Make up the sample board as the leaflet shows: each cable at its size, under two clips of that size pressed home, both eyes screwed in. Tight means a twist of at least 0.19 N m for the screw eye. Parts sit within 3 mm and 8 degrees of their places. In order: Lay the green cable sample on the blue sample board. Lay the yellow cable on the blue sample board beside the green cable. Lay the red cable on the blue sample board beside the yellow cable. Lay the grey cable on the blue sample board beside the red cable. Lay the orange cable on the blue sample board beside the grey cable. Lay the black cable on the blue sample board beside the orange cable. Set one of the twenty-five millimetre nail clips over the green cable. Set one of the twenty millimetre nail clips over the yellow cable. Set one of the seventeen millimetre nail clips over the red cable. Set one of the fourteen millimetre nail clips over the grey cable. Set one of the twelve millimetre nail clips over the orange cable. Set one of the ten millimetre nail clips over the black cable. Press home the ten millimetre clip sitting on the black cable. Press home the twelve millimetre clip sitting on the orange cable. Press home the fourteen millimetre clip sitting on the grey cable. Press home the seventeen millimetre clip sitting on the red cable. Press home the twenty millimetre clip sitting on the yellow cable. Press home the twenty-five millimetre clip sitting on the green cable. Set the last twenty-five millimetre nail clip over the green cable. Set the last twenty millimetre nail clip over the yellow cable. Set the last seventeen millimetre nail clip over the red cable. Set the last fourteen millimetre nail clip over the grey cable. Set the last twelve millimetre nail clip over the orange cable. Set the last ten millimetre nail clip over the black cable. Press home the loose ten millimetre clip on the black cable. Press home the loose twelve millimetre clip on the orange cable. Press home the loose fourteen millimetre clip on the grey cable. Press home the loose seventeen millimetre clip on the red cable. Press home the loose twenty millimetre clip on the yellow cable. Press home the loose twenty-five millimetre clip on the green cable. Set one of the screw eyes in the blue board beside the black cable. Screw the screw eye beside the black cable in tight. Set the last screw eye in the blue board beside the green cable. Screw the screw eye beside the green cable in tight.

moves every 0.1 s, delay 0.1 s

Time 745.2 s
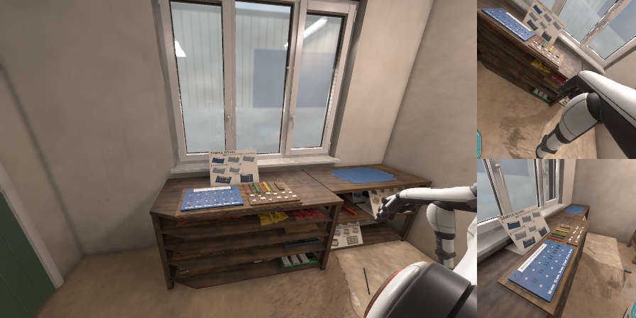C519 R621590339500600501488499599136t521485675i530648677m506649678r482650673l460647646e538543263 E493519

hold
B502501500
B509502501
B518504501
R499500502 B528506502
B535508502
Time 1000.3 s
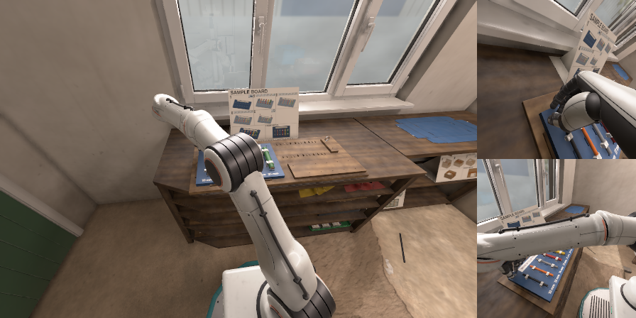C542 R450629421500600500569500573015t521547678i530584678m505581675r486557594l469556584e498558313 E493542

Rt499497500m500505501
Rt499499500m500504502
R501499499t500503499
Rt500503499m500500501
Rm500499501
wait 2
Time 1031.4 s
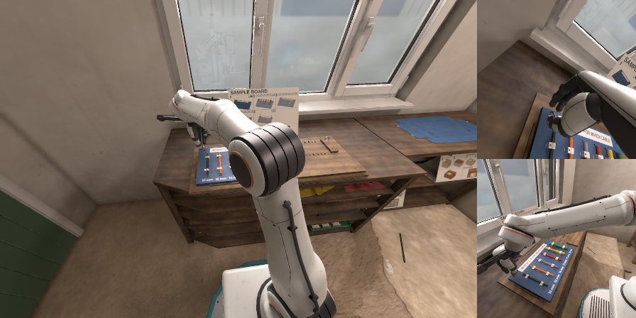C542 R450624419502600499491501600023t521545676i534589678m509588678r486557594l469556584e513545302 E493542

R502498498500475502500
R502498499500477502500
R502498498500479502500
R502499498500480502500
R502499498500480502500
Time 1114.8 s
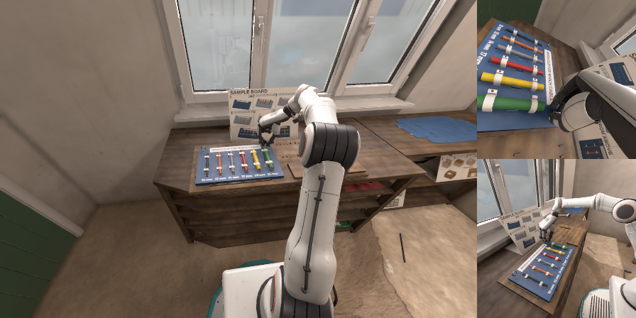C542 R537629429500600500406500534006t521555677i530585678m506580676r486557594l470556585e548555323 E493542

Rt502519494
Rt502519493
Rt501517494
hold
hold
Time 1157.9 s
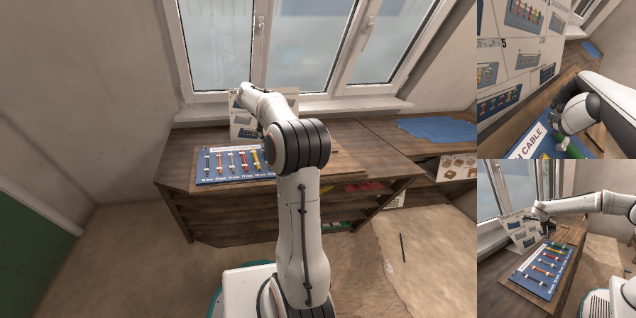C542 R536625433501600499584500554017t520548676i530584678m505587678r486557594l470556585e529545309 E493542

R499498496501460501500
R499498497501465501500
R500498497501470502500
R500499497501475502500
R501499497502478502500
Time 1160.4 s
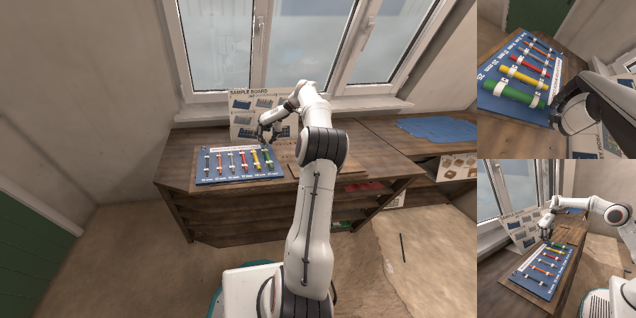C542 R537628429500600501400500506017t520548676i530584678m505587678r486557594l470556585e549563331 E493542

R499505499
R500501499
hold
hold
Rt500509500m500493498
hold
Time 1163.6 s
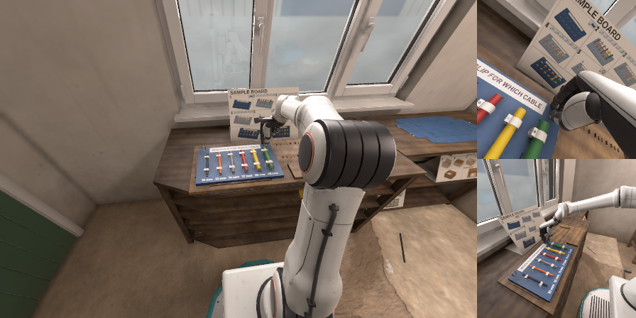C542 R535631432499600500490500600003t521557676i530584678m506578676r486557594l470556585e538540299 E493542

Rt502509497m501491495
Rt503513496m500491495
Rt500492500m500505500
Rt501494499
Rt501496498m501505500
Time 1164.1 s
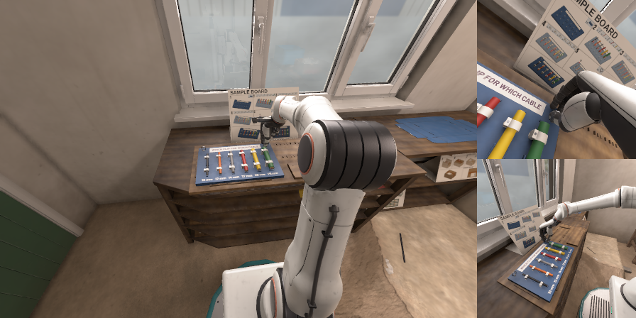C542 R535630431500600500491500600008t522553675i530584678m507581676r486557594l470556585e538540299 E493542

Rt499494500m501505500
Rt499495501m500505501
Rt499495502m499503502
hold
Rm499500501
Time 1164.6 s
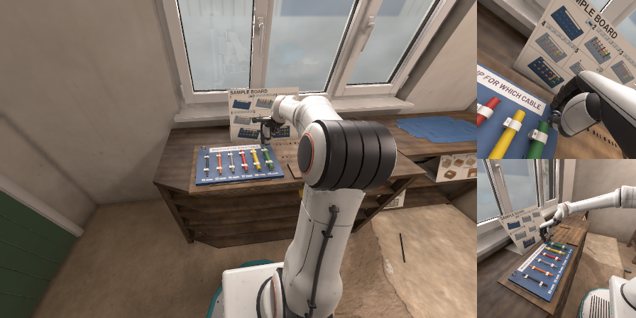C542 R535630431500600500491500600017t521547676i530584678m507587677r486557594l470556585e538540299 E493542

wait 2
R501499500500499500500
R501500500500498500500
hold
R500499499
Rt499500500
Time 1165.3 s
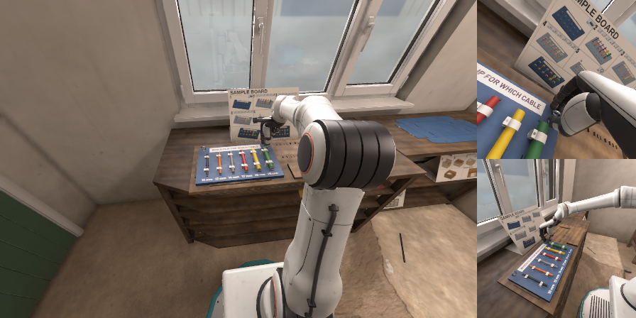C542 R535631432500600500490500599018t521547676i530584678m506587678r486557594l470556585e538541299 E493542

hold
Rt500508501i500504500m499493501
Rt502517498m500487494
Rm500487493
Rt502511497m501487493
Rt503514496m501487493
Rt504520493m501487493
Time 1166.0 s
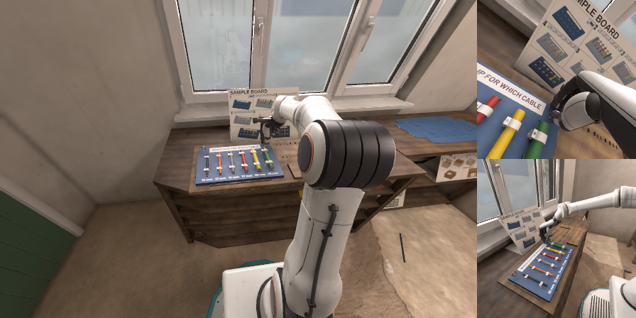C542 R535631432500600500489500599004t521557676i530588678m506577675r486557594l470556585e538541299 E493542

Rt505525490
Rt506527488
Rt507530487
Rt508531485
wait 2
R500498502501505500500
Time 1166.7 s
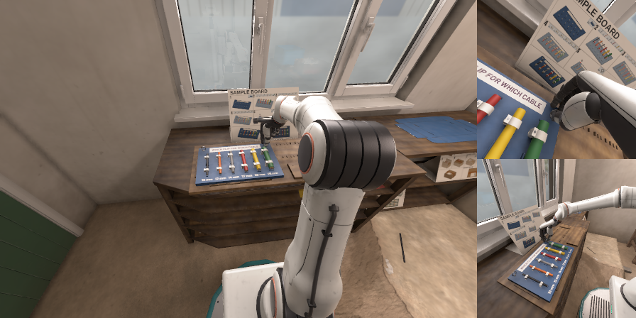C542 R535631431500600500489500599000t519562674i530588678m506579675r486557594l470556585e538541299 E493542

R499497502501509500500
R499497502500511500500
R499497502500511500500
hold
hold
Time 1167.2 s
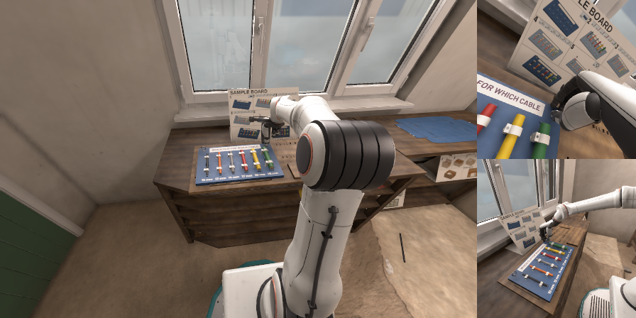C542 R535631432500600500503500600001t518562674i530588678m506580675r486557594l470556585e537540299 E493542

hold
Rt502487500m501507499
Rt503489500
Rt504489499
Rt500484500m500508500
R500500499500501500500t499491502m499504502
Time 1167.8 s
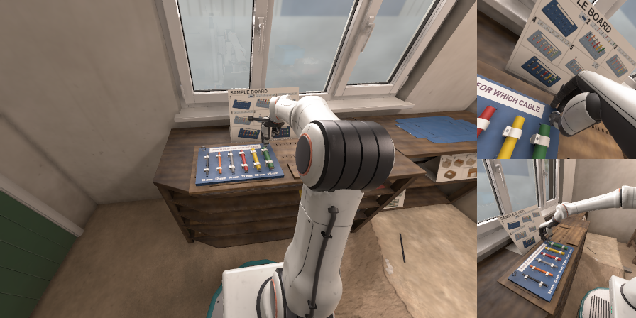C542 R535630432500600500504500600016t521551674i530588678m507587674r486557594l470556585e537540299 E493542

Rt499496503m499501503
Rt500503503m499497502
R501499499t501505502m500498501
Rt500503501m500499501
Rt500501500
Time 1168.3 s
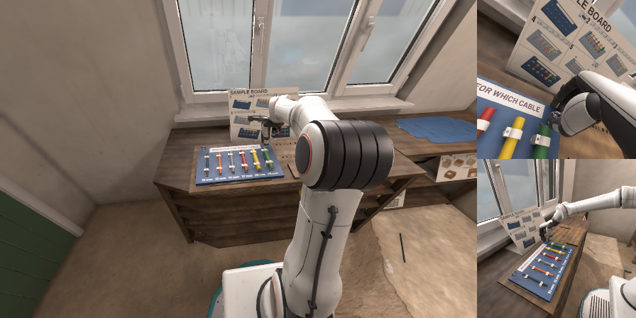C542 R535631432500600500504500600021t520546677i530588678m506588677r486557594l470556585e537540299 E493542

Rt500499499
hold
R500497499t501496500i504502500m503501500
R500488499t501491500i504507500m503507500
R500477499t501490500i503509500m503509500
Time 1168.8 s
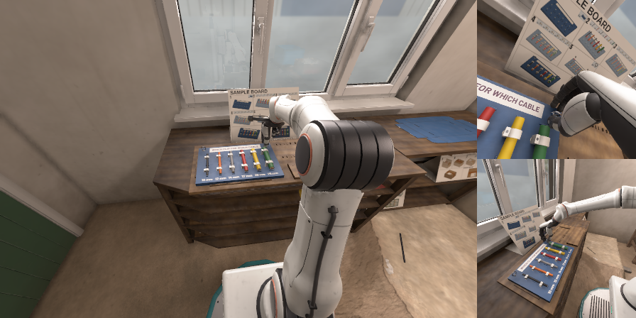C542 R535630432500600500504500600023t521544677i532589678m507589678r486557594l470556585e537540298 E493542

R501467498
R504462495t500497500
R513463485500499500500
R523468475500497500500
R530478467499496500500
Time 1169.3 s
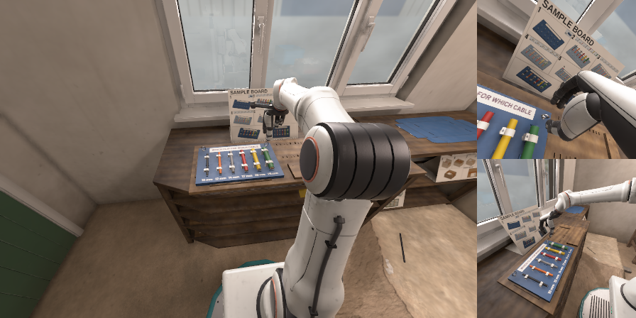C542 R539612428500600501503499600041t521536677i534597678m509598678r486557594l470556585e537537289 E493542

R533484462499496500500
R534487461499497500500
R536486461499496500500
R535487461499496500500
R535487461499496500500
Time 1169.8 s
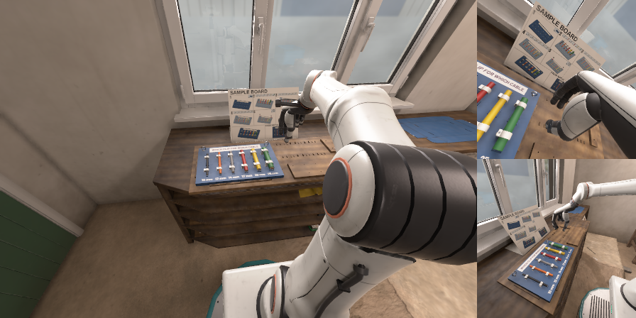C542 R558603408500600502495498600041t521536677i534597678m509598678r486557594l470556585e537535273 E493542

R535487461498496500500
R535488462498496500500
R534488463498497500500
R533488464498497500500
R527490471498497500500
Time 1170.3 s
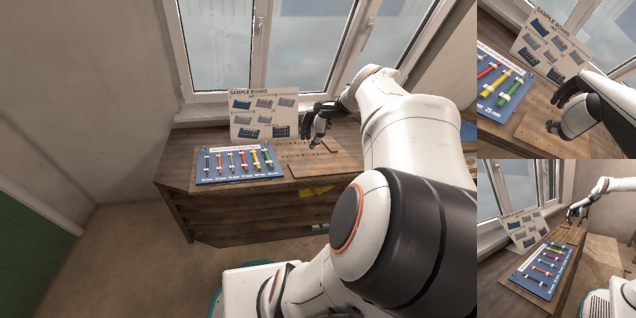C542 R576596387500600502488498599041t521536677i534597678m509598678r486557594l470556585e534535264 E493542

R519494479498498500500
R509498489
R503499497
hold
hold
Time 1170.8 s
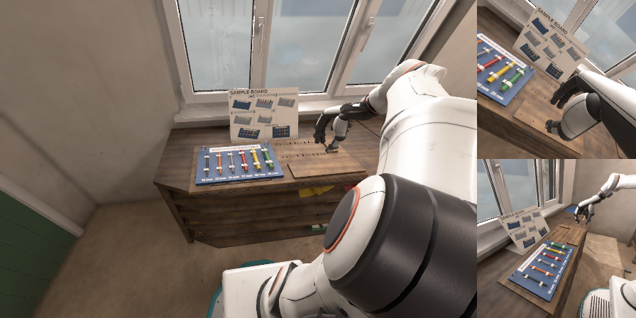C542 R583593380500600501486499599041t521536677i534597678m509598678r486557594l470556585e533535264 E493542

hold
hold
hold
R499501500
hold
hold
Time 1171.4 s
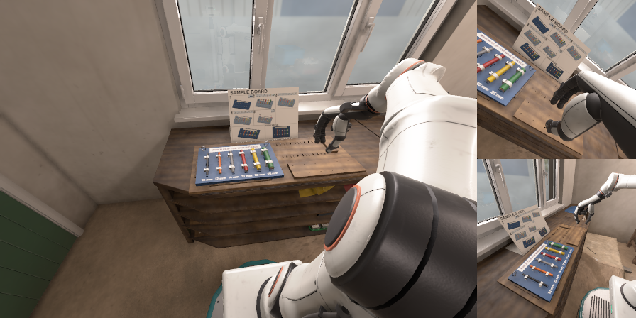C542 R583594380500600500486500599041t521536677i534597678m509598678r486557594l470556585e533535264 E493542

hold
hold
hold
hold
hold
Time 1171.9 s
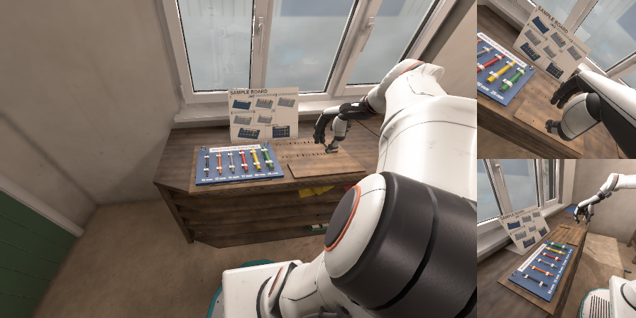C542 R583594380500600500486500599041t521536677i534597678m509598678r486557594l470556585e533535264 E493542

hold
hold
hold
hold
hold
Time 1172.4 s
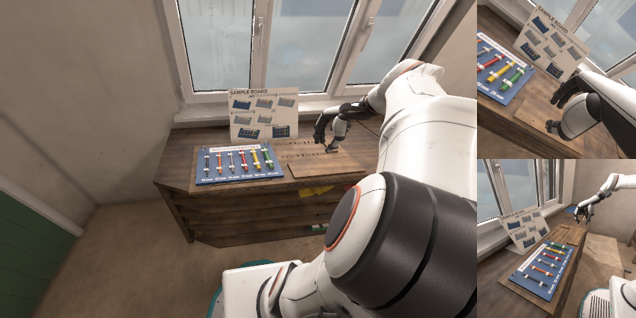C542 R583594380500600500486500599041t521536677i534597678m509598678r486557594l470556585e533535264 E493542

done
